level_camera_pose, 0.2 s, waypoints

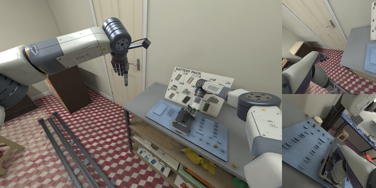R 380 520 468, 0 100 0, -58 0 -82, 4, tips 17 32 107, 18 58 108, 6 44 74, -9 40 65, -21 39 60. L -83 219 446, 0 100 0, 23 0 -97, 96, tips 15 12 123, 21 -106 124, 4 -106 125, -13 -107 122, -28 -104 102. Base. Camera 560, 0 58 81, 100 0 0
R595630367500600500442500418004t500500500i500500500m500500500r500500500l500500500 L479555362500600500523500403096t500500500i500500500m500500500r500500500l500500500 B500500500

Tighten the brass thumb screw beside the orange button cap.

R595630367500600500442500418000t501506497i501496497m500500497r500500497l500500498
